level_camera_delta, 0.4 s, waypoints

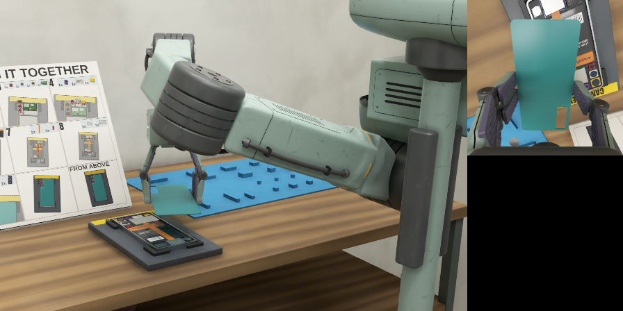R -95 406 1249, 0 100 0, -97 0 -23, 75. Base. Camera 477, 1 26 97, 100 -3 0

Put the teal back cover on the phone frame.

R478511460500469500498 B500500500
